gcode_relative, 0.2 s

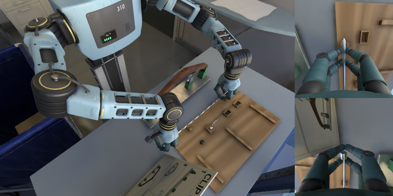R 538 -117 61, 14 -18 -97, -99 5 -15, 0, tips 19 -3 131, 19 9 131, -19 7 129, -19 -8 129. L 556 268 56, 11 6 -99, 99 -6 11, 0, tips 19 4 130, 19 -4 130, -19 -5 131, -19 6 131. Base. Camera 656 -276 682, -45 34 -83, 66 75 -4

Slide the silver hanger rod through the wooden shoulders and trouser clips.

T1 G91 G1 X-7.3 Y-40.6 Z3.8 A0.3 B0.2 C-0.4 S0.0
T1 M100 (thumb) 0.0 -1.5 -0.2
T2 G91 G1 X-7.5 Y-41.4 Z3.7 A0.0 B0.0 C0.0 S0.2
